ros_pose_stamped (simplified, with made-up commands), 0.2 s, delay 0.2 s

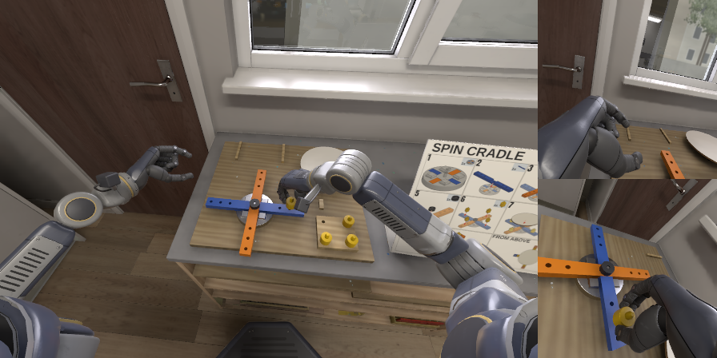R 457 -64 91, 0 -1 -100, 71 71 -1, 22, tips 15 27 124, 23 65 125, 7 64 125, -10 43 56, -22 42 51. L 501 217 199, 36 -77 -53, -92 -19 -36, 27, tips 15 -18 124, 15 -76 126, 6 -44 74, -10 -40 66, -22 -40 59. Base. Head 0 50. Camera 110 1 605, 65 0 -76, 0 -100 0
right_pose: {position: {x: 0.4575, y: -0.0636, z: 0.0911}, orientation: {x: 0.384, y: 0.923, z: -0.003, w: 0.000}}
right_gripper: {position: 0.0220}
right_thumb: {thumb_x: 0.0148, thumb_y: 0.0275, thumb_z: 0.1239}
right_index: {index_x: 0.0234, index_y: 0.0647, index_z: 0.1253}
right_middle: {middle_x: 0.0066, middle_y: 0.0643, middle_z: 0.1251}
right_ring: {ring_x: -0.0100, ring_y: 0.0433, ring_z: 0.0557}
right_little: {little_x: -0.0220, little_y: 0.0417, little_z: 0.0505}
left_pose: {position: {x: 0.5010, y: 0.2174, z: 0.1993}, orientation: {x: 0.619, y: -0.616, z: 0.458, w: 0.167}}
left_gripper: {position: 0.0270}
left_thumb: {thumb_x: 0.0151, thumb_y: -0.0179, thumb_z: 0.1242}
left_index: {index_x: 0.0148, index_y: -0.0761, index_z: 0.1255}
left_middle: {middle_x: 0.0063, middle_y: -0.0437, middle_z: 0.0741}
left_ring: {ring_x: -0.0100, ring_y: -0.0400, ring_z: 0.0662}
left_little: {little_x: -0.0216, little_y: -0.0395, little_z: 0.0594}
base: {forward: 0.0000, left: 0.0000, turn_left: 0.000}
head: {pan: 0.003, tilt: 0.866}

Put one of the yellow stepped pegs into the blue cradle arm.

right_pose: {position: {x: 0.4590, y: -0.0625, z: 0.0786}, orientation: {x: 0.384, y: 0.923, z: 0.002, w: -0.016}}
right_gripper: {position: 0.0066}
right_thumb: {thumb_x: 0.0168, thumb_y: 0.0503, thumb_z: 0.1168}
right_index: {index_x: 0.0216, index_y: 0.0522, index_z: 0.1213}
right_middle: {middle_x: 0.0062, middle_y: 0.0543, middle_z: 0.1210}
right_ring: {ring_x: -0.0099, ring_y: 0.0428, ring_z: 0.0558}
right_little: {little_x: -0.0216, little_y: 0.0417, little_z: 0.0504}
left_pose: {position: {x: 0.5013, y: 0.2176, z: 0.1990}, orientation: {x: 0.619, y: -0.616, z: 0.457, w: 0.166}}
left_gripper: {position: 0.0272}
left_thumb: {thumb_x: 0.0152, thumb_y: -0.0181, thumb_z: 0.1242}
left_index: {index_x: 0.0151, index_y: -0.0768, index_z: 0.1255}
left_middle: {middle_x: 0.0063, middle_y: -0.0439, middle_z: 0.0736}
left_ring: {ring_x: -0.0100, ring_y: -0.0399, ring_z: 0.0662}
left_little: {little_x: -0.0212, little_y: -0.0396, little_z: 0.0591}
